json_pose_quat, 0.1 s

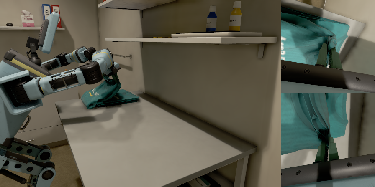R 650 -82 949, 43 13 -89, 89 12 45, 5. L 628 116 950, 45 -8 -89, 89 4 45, 8. Base. Camera 119 -1339 1236, 48 83 -27, 87 -50 0
{"right": {"position": [0.650, -0.082, 0.949], "rotation": [0.127, 0.633, 0.738, 0.195], "gripper": 0.005}, "left": {"position": [0.628, 0.116, 0.950], "rotation": [0.194, 0.680, 0.695, 0.131], "gripper": 0.008}, "base": [0.000, 0.000, 0.000]}

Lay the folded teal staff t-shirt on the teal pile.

{"right": {"position": [0.665, -0.083, 0.932], "rotation": [0.125, 0.643, 0.734, 0.179], "gripper": 0.000}, "left": {"position": [0.646, 0.116, 0.934], "rotation": [0.178, 0.679, 0.700, 0.130], "gripper": 0.006}}
